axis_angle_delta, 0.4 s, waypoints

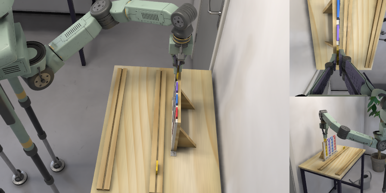R 766 -168 269, 0 0 -100, -92 39 0, 5. Base. Camera 368 -939 1156, 20 59 -78, 95 -32 0

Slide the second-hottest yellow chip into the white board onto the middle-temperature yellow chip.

position: -0.1 -0.2 -1.4; gripper: 0.0
base: 0.0 0.0 0.0
